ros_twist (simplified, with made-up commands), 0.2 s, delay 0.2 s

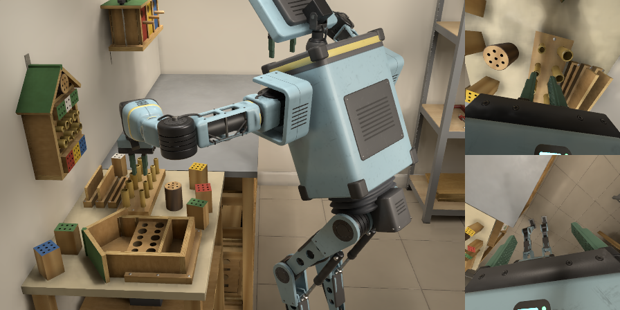R 399 -166 1175, 0 0 -100, 0 -100 0, 110. L 390 530 912, -1 0 -100, 73 68 -1, 25. Base. Camera -837 1251 1665, 66 -61 -45, -68 -73 -1

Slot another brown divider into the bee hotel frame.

right_twist: {linear: {x: 0.000, y: 0.000, z: 0.000}, angular: {x: 0.00, y: 0.00, z: 0.00}}
right_gripper: {position: 0.110}
left_twist: {linear: {x: 0.226, y: 0.073, z: -0.007}, angular: {x: 0.00, y: 0.00, z: 0.00}}
left_gripper: {position: 0.025}
cmd_vel: {linear: {x: 0.000, y: 0.000}, angular: {z: 0.00}}
